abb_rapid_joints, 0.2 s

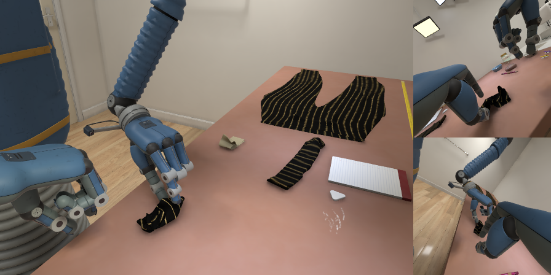R joints 97 55 53 118 -60 -12 -47, 521 -122 116, 7 26 -96, 25 93 27, 7, tips 26 52 198, 29 98 200, 10 70 120, -18 65 106. L joints 99 10 18 124 -18 84 -27, 585 86 45, 49 -20 -85, -79 32 -53, 24, tips 27 -40 198, 28 -110 200, 11 -70 120, -18 -65 106. Torso joints 298. Camera 952 -403 521, -42 78 -46, 88 47 0
T_ROB_R: MoveAbsJ [97.1,55.1,53.4,118.0,-60.4,-11.9,-47.5], vmax, fine, tool0;
T_ROB_R: g_MoveTo 6.6;
T_ROB_R: Set_thumb [26.4,51.5,198.2];
T_ROB_R: Set_index [28.8,97.9,200.3];
T_ROB_R: Set_middle [10.3,70.2,120.0];
T_ROB_R: Set_ring [-18.3,64.7,106.2];
T_ROB_L: MoveAbsJ [98.8,9.7,17.7,123.5,-18.2,84.4,-27.3], vmax, fine, tool0;
T_ROB_L: g_MoveTo 24.2;
T_ROB_L: Set_thumb [26.6,-39.9,197.9];
T_ROB_L: Set_index [27.6,-109.8,200.1];
T_ROB_L: Set_middle [10.9,-70.2,119.9];
T_ROB_L: Set_ring [-18.4,-64.8,106.3];
Set_torso [298.5];

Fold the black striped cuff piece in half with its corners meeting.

T_ROB_R: Set_thumb [25.9,51.4,198.0];
T_ROB_R: Set_index [28.8,98.4,199.9];
T_ROB_R: Set_middle [10.2,70.2,120.1];
T_ROB_R: Set_ring [-18.2,64.7,106.3];
T_ROB_L: MoveAbsJ [98.8,9.9,17.4,123.5,-18.4,84.4,-27.2], vmax, fine, tool0;
T_ROB_L: g_MoveTo 24.3;
T_ROB_L: Set_thumb [26.7,-39.6,197.9];
T_ROB_L: Set_index [27.4,-110.1,200.1];
T_ROB_L: Set_middle [10.5,-69.4,119.3];
T_ROB_L: Set_ring [-18.3,-64.2,105.9];
